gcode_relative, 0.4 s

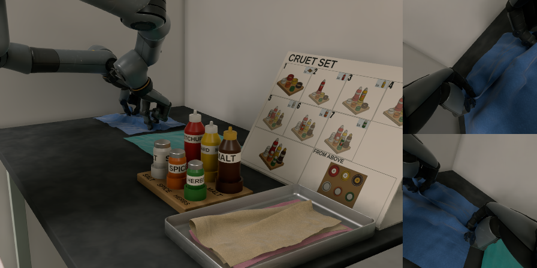R 663 14 14, 1 14 -99, 97 -25 -2, 0, tips 17 40 122, 24 53 123, 6 45 64, -13 42 57. L 741 179 16, 7 14 -99, -92 39 -1, 0, tips 17 -39 121, 24 -53 123, 6 -45 63, -13 -42 57. Base. Camera -365 -905 390, 78 56 -28, 58 -81 1

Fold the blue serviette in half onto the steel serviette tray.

T1 G91 G1 X0.5 Y-0.1 Z3.0 A0.1 B0.4 C0.0 S0.0
T1 M100 (thumb) -0.6 -5.2 3.0
T1 M100 (index) 0.4 4.4 3.2
T2 G91 G1 X-0.7 Y0.6 Z2.7
T2 M100 (thumb) -0.7 3.9 2.0
T2 M100 (index) 0.4 -3.6 1.6
T2 M100 (middle) 0.0 0.5 4.6
T2 M100 (ring) -0.2 0.9 3.7
